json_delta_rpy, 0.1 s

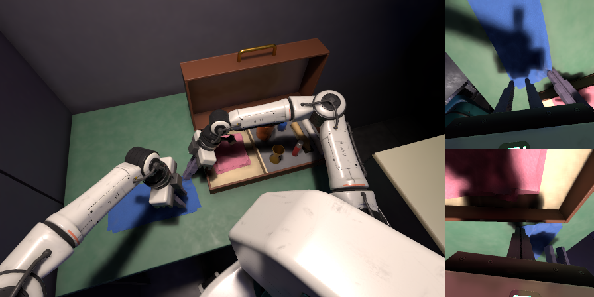R 485 2 843, 5 53 -85, -93 34 15, 2. L 402 62 881, -10 -16 -98, 83 -55 0, 30. Base. Camera 123 88 1584, 44 -29 -85, -56 -83 -1

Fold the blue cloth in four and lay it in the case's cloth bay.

{"right": {"grip": 0.00}, "left": {"position": {"x": -3.5, "y": -3.7, "z": -0.9}, "rotation": {"roll": -0.3, "pitch": 0.1, "yaw": 3.5}}}
